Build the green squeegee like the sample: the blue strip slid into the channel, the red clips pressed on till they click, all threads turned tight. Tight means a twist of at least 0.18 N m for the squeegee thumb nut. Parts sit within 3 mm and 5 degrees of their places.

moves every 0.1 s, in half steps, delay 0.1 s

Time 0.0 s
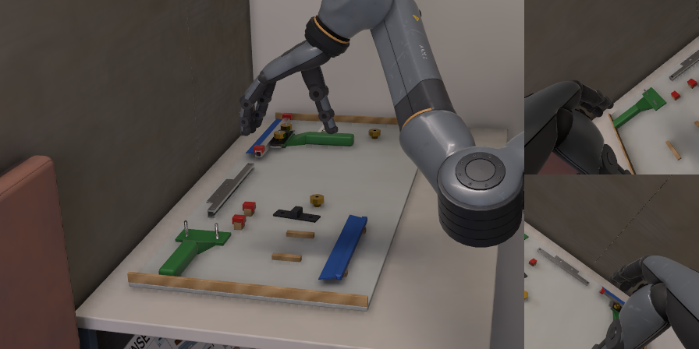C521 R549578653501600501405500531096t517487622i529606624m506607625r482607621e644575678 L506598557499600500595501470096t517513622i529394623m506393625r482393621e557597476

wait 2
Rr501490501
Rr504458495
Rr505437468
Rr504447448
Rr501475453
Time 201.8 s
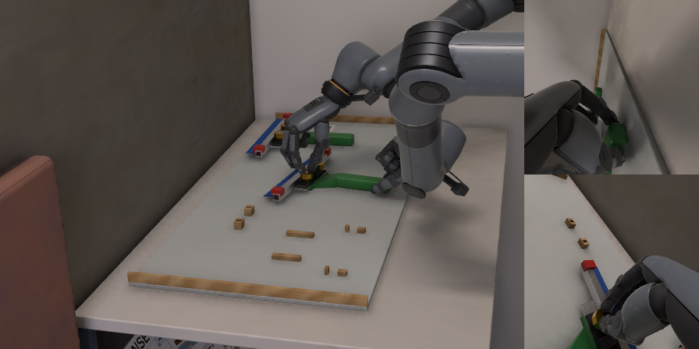C521 R515650647494600500401494487005t515536624i524556624m506557624r487540567e623574673 L550656638437570533471519406010t514472623i525436625m506455563r486457556e553572531

R500542500498580497500t502501500i500505502
R497542499498590497500
R497542499498598497500e451550468
R497542499499600498500t503502500i501507502e439542457
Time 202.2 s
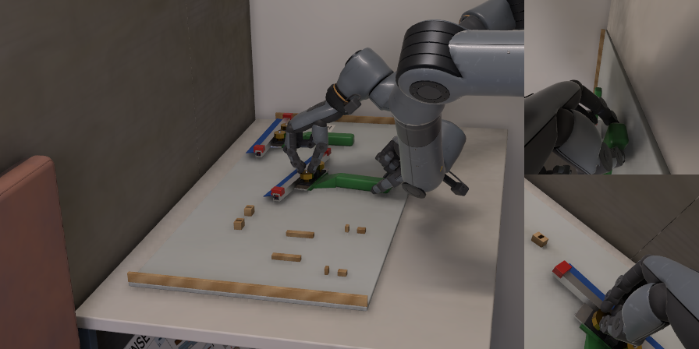C521 R515650648494600503412493548004t515535624i524555624m506557624r487540567e618583669 L550656638437570533471519406010t514472623i525436625m506455563r486457556e553572531

R496544501498600497500t504502500m500502502e431542446
R496544501498602497500i501508502e425542433
R496544501498600497500t505503500i500503501e426542425
R494544502498600497500i500498499m500503502e428540413
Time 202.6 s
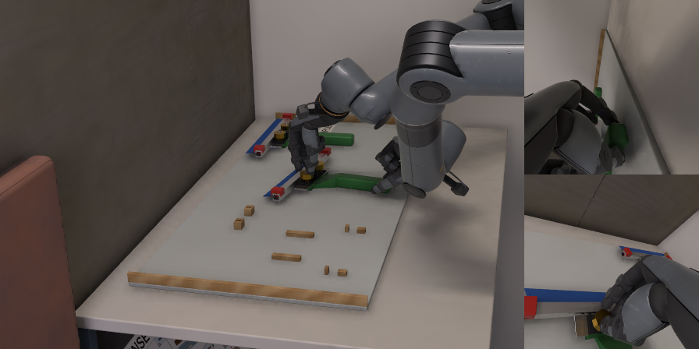C521 R515650648496600505461494592008t514534624i525561626m506556624r487540567e607587661 L550656638437570533471519406010t514472623i525436625m506455563r486457556e553572531

R494544502499592496500t506504500i500496499
R496544501501554497500m500504503
Rt507503499m500504503
hold
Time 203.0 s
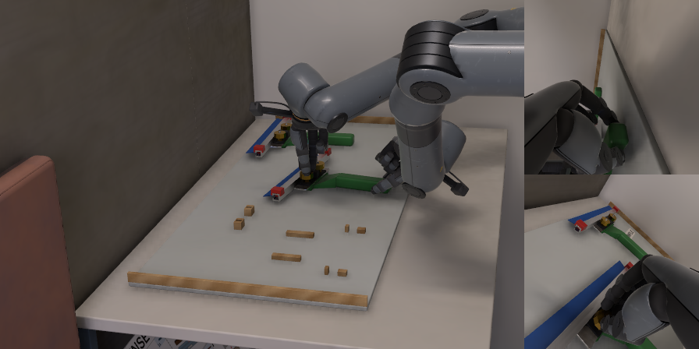C521 R515650647501600506521494598005t515536623i525559625m506557624r487540567e595592645 L550656637437570533471519406010t514472623i525436625m506455563r486457556e553572531

Rt507502499
R495540503499498498500t508501500i500501499m500506504
R495528503499488498500t508501500m500507504
R495514503498478501500
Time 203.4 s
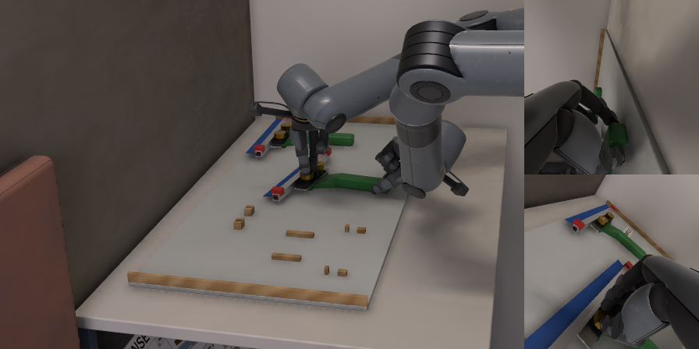C521 R515650647501600506519494598005t516536623i525559625m506557623r487540567e595591646 L550656637437570533471519406010t514472623i525436625m506455563r486457556e553572531

R495496503498478501500t507500500i500501500m500508504
R496484505500482500500t504499500m500508504
R498484504501490502500t498499500m500505502
Rt495499501m500497499
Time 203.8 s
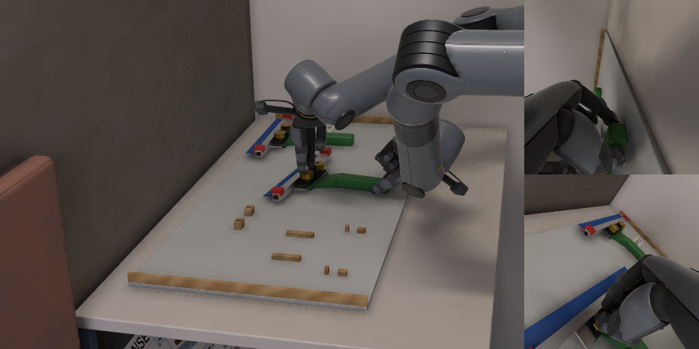C521 R514648648501600506504494600010t523536623i525559624m506564627r487540567e598590651 L550656638437571533471519406010t514473623i525436625m506455563r486457556e553572530

Rt494499501m500495498
Rm500495497
hold
hold
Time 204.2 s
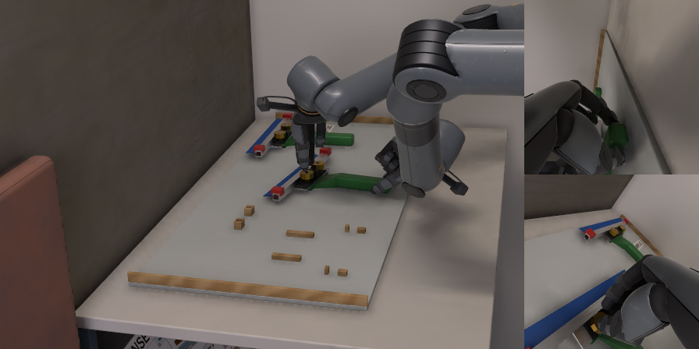C521 R515647648500600506504494600008t517534624i525559624m506559624r487540567e598590651 L550656638437571533471518406010t514473623i525436625m506455563r486457556e553572531

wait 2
R500504500500472500500t500502499i500498500m500499500
R501504502500444500500t500504499i500499500r500500499e537484547
R504502502500426500500t500501500r500500499
R501500502500416500500t500502500
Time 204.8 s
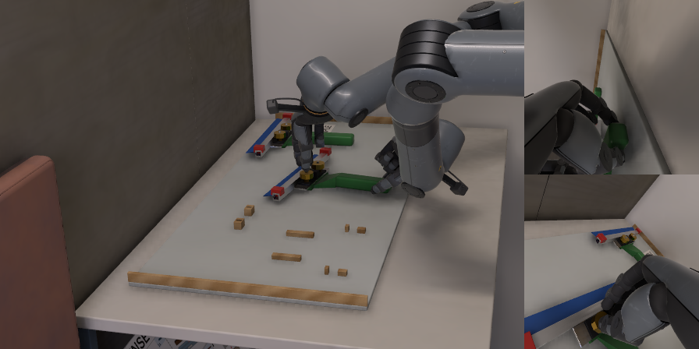C521 R515648648498600506476494597005t517537623i525558624m506558624r487540567e606587659 L550656638437571533471519406010t514473623i525436625m506455563r486457556e553572531

R500502500500412500500t501505498i500498499m500498499r500500499e565472555
R502500499498410501500t500501500i500501500m500499500r500500501
R503500501498410501500t500498501i500500501r500500501
R501502502498408501500i500500501m500501501
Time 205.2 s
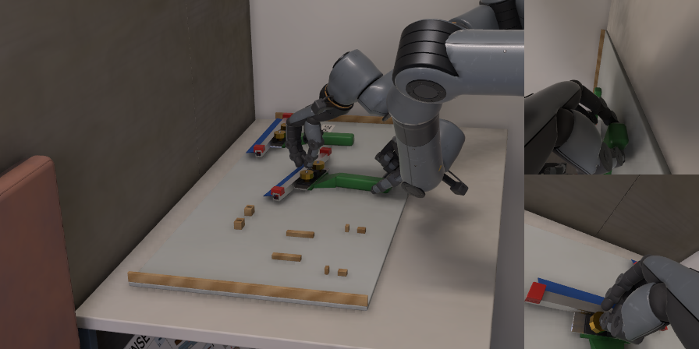C521 R515648647496600504421494561002t517539623i525558624m506557624r487540566e619582670 L550656638437571533471519406010t514472623i525436625m506455563r486457556e553572531

R501502502498408501500e543470524
R501502502498412501500
R498500501498426501500e503458505
R497498502498440501500
